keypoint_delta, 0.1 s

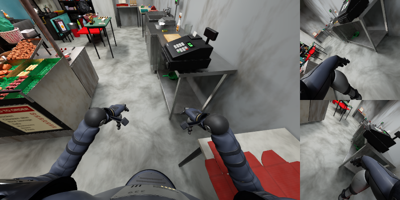R 203 507 279, 0 100 5, -11 -5 99, 96, tips 15 -12 123, 21 106 124, 4 106 125, -13 107 122, -28 104 102. L -156 507 303, 1 100 5, -24 6 -97, 96, tips 15 12 123, 21 -106 124, 4 -106 125, -13 -107 122, -28 -104 102. Base. Camera 646, 0 75 66, 100 0 0

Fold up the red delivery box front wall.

R501500500 L501500500 B500500455
